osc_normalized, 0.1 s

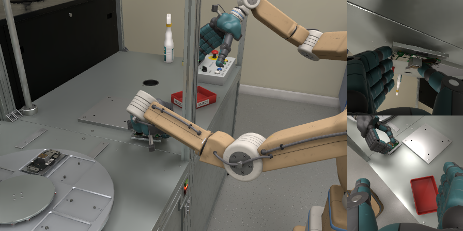R 602 -346 252, 45 51 -73, 72 -69 -4, 156, tips 0 -96 181, 43 93 184, 14 93 184, -14 93 184, -43 93 184. L 719 -64 58, 20 -73 -66, 91 38 -15, 56, tips 0 43 180, 43 -39 183, 14 -39 183, -14 -39 183, -43 -39 183. Camera 295 902 665, 30 -83 -47, -94 -34 1

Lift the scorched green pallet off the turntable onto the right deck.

[0.000, 0.000, 0.000, 0.000, 0.000, 0.000, -1.00, 0.000, 0.000, 0.000, 0.000, 0.000, 0.000, 0.000, 0.000, 0.000, 0.000, 0.000, 0.000, 0.000, 0.000, 0.000, 0.000, -0.004, -0.015, 0.000, 0.000, 0.000, 0.48, 0.000, 0.000, 0.000, 0.000, 0.000, 0.000, 0.000, 0.000, 0.000, 0.000, 0.000, 0.000, 0.000, 0.000, 0.000]
